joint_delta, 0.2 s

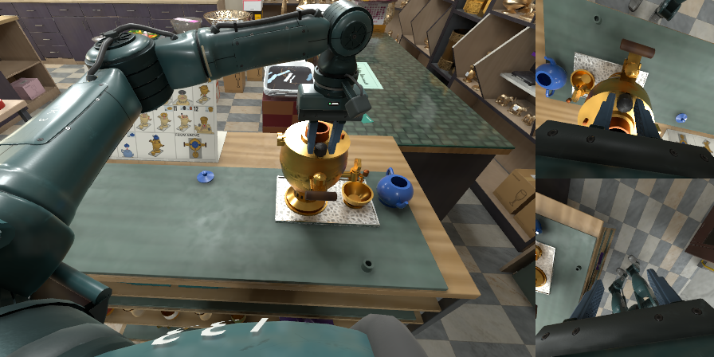R joints 135 70 -113 124 113 -98 88, 335 -288 311, -1 0 -100, -57 -82 0, 72. L joints 95 23 -85 81 93 -98 -99, 515 91 247, 1 1 -100, -39 92 1, 32. Torso joints 483. Base. Head 23 44. Camera 105 33 545, 66 28 -70, 39 -92 0

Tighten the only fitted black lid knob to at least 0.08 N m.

R501499501499501499500500 L506503492502508508767500 B500500500
